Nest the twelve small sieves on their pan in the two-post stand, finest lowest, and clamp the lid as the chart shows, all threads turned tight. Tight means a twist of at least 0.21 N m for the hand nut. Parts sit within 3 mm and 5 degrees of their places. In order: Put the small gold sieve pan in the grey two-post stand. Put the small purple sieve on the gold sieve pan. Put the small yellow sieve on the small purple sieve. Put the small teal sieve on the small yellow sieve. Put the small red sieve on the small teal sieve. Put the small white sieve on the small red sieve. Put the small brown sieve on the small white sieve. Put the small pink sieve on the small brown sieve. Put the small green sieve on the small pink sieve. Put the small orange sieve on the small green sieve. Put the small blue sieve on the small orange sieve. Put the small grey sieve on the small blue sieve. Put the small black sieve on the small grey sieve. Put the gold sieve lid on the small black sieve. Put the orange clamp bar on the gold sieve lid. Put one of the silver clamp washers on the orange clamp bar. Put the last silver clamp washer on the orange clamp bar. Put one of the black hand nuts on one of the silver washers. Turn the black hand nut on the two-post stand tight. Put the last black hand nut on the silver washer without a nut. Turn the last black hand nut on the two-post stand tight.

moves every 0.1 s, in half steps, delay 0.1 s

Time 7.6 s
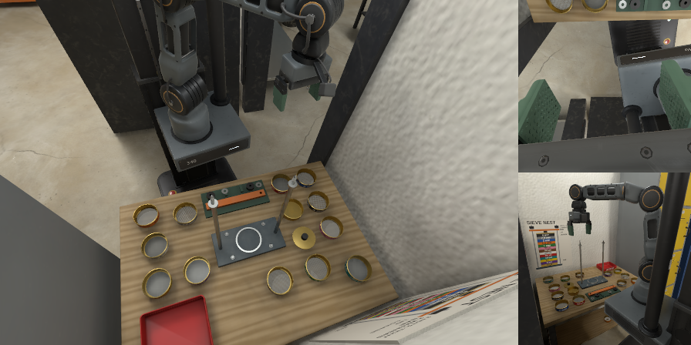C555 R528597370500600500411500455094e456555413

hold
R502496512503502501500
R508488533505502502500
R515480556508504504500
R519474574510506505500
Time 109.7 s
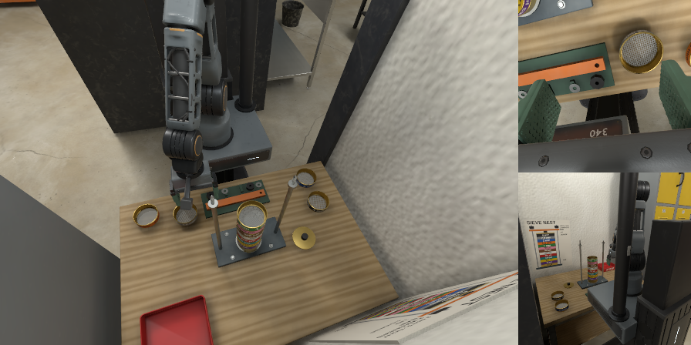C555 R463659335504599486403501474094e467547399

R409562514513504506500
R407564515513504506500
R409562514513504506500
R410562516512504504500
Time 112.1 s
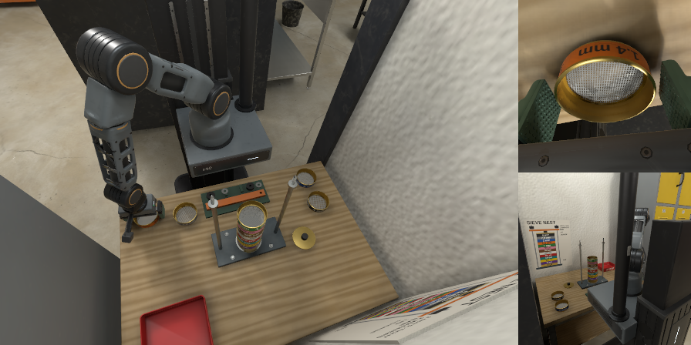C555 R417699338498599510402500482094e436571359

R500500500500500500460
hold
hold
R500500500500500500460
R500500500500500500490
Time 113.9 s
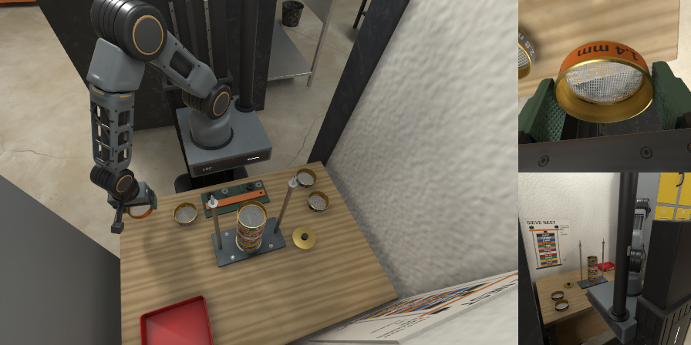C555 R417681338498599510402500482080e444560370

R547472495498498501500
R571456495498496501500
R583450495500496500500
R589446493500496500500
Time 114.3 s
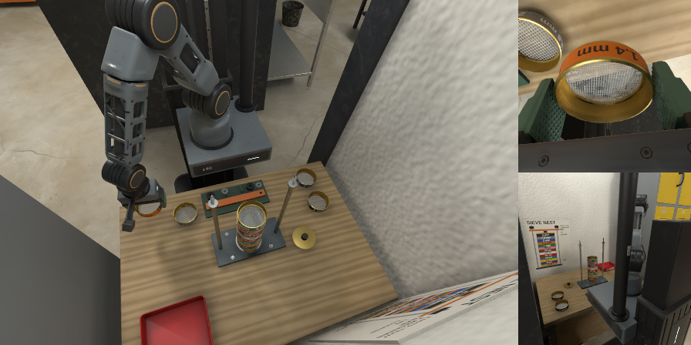C555 R428675337497600509402499480080e450556374

R593446493499496498500
R592446494499496498500
R592446494499496498500
R593446493
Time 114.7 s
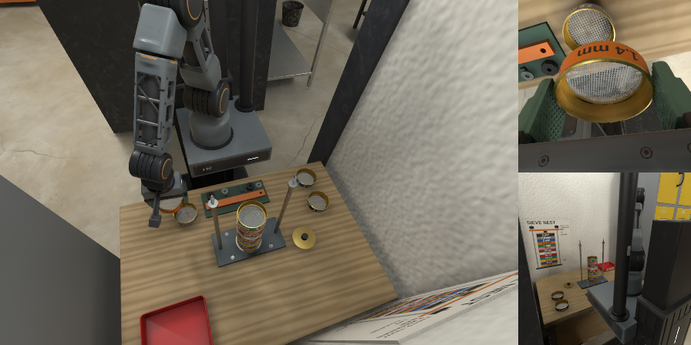C555 R447664336497600509403499477080e462551384

R593446493499496498500
R593446493
R593446493499496498500
R595448492
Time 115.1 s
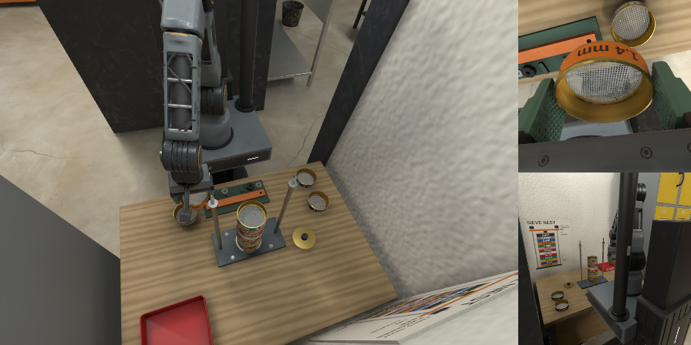C555 R466652334497600508403499475080e468548394

R596450490499496498500
R596456488
R596462483499498498500
R595472473501496497500
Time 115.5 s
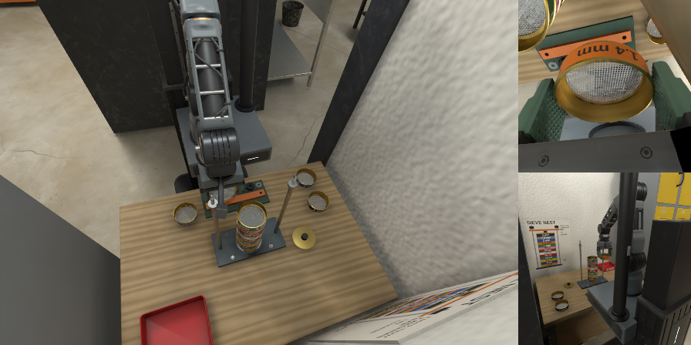C555 R486642332497600507404499473080e470547398

R586484462
R565496450502496499500
R544506447
R525518459502498499500
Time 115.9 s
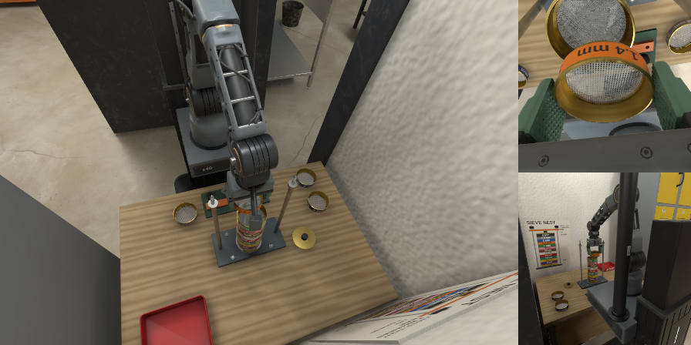C555 R502640324497600508405499470080e475549390

R512526476
R503524490
R500518496
R499514498
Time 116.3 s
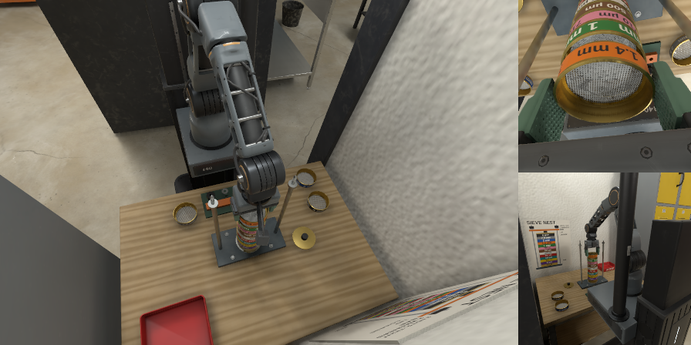C555 R504644319497600509405500469080e478551382

R500512500
R498510501
R500506500
hold
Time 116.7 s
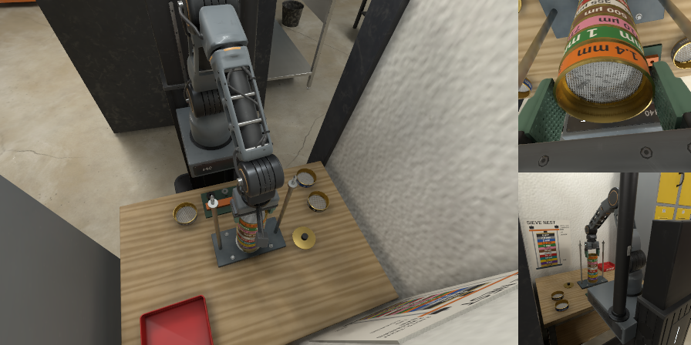C555 R504646319497600509405500469080e479552381

hold
hold
R498504501501500502514
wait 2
R500502500498500501500
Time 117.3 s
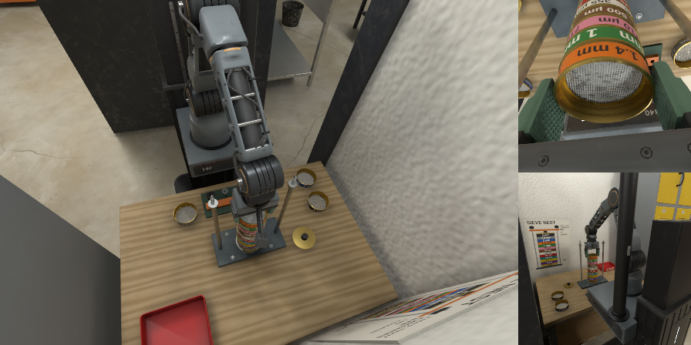C555 R504647319497600510405500469084e479552381

hold
hold
R499486498
R500464500
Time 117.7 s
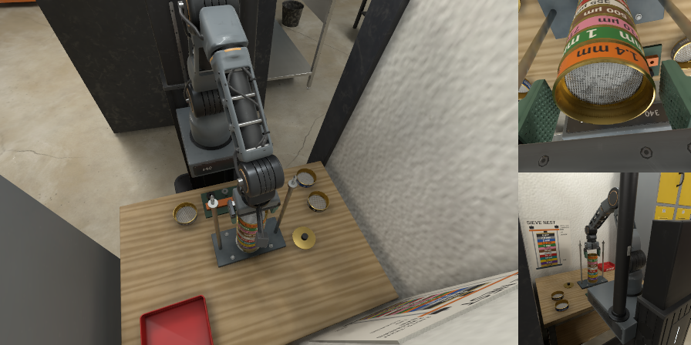C555 R504647319497600509405500469094e479552381

R500454504
R498460511
R497476531500502500500
R496494559500504500500
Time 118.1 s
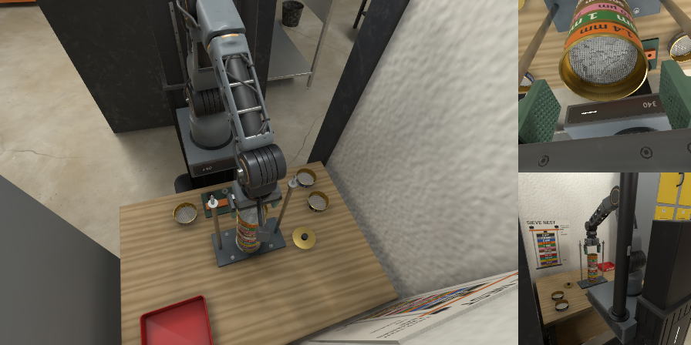C555 R504639320497600509405500469094e477550385

R504512580497504499500
R518528587
R534540586497502499500
R549550580
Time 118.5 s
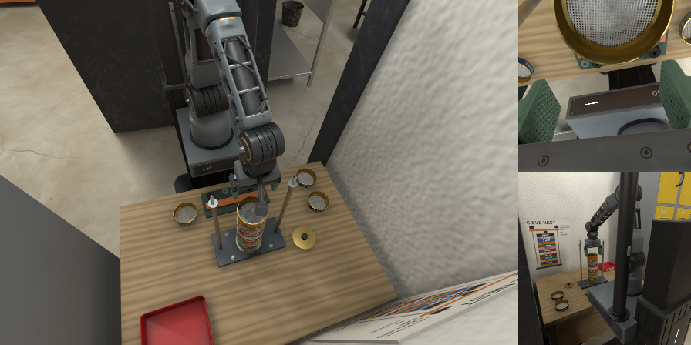C555 R505641335498600507404500472094e473548396

R559556572497500499500
R563562566497498499500
R564562564497498499500
R565562561497498497500
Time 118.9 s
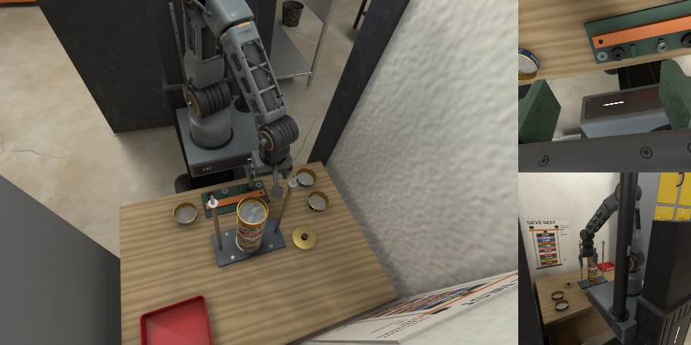C555 R517652350498600505404499472094e476548397

R565562561
R565564561499498498500
R567564560497498499500
R569562560
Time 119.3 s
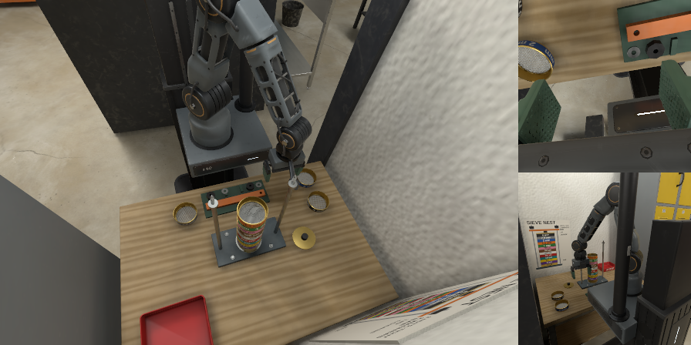C555 R530665363498600503404499471094e487551393

R567562560499498496500
R569564560499498496500
R567562558
R567560558499498498500
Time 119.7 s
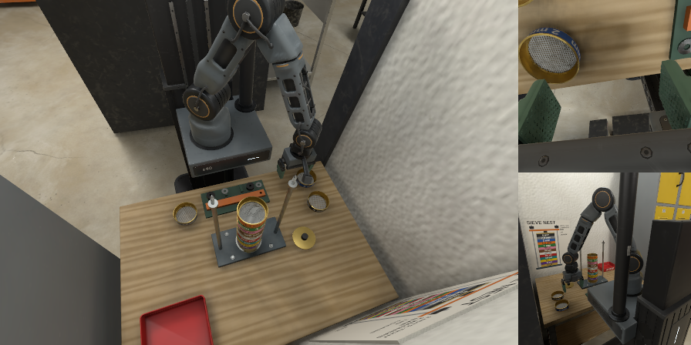C555 R545679376499600501405500469094e504557392

R560554552
R548544542499498498500
R534530528499500498500
R518514513
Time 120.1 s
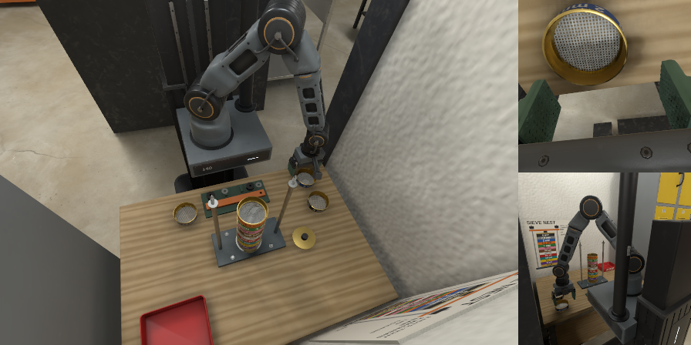C555 R557690386500600500405500468094e518566395

hold
hold
R504504483
R510510469
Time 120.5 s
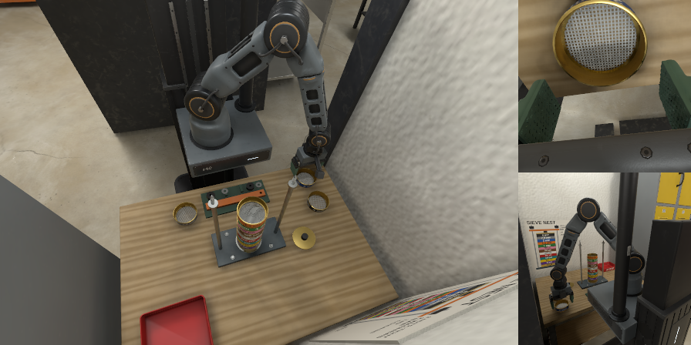C555 R559691388500600500405500469094e520567396

R510522469
R505530479
R503534490
R500530496
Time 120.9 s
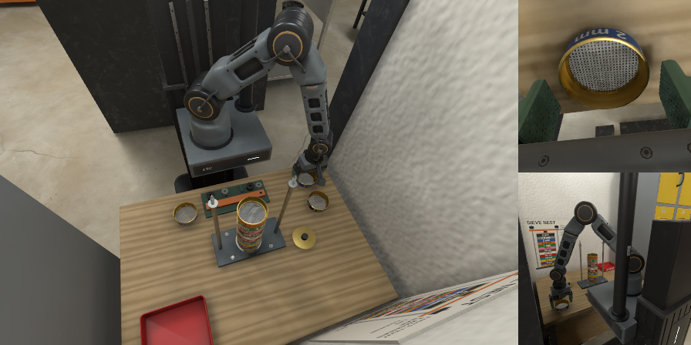C555 R560695382500600500405500469094e523571392

R499518498
R500506500
hold
R500500500500500500460
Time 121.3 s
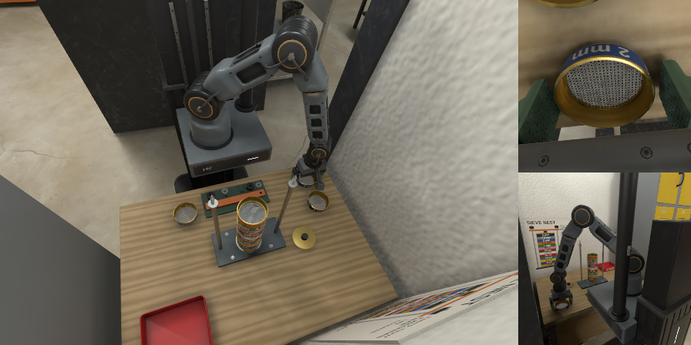C555 R561700382500600500405500469094e525574392

R500500500500500500460
R500500500500500500460
hold
R500500500500500500460
R498500501500500500490
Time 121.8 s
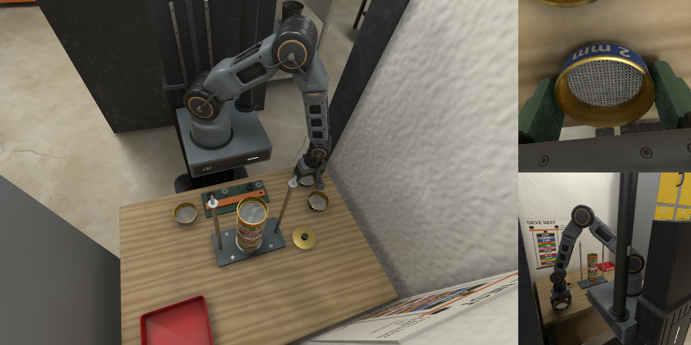C555 R561700382500600500405500469081e525574392

R498498501500500500490
R500488500500500500490
R500474500
R500454500
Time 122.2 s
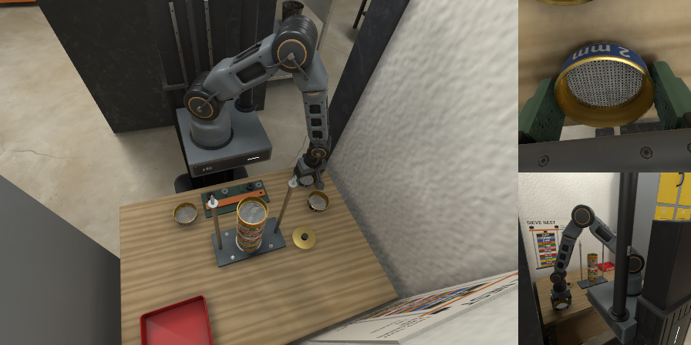C555 R561699382500600500405500469081e525573392

R500436500
R502428499
R500432500
R500458500
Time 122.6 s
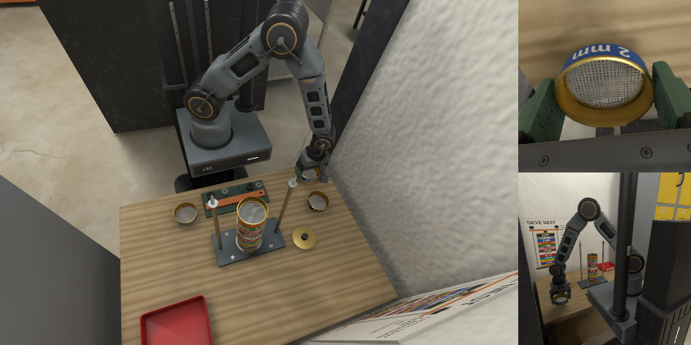C555 R561687382501600500405501469081e517565394

hold
hold
hold
hold
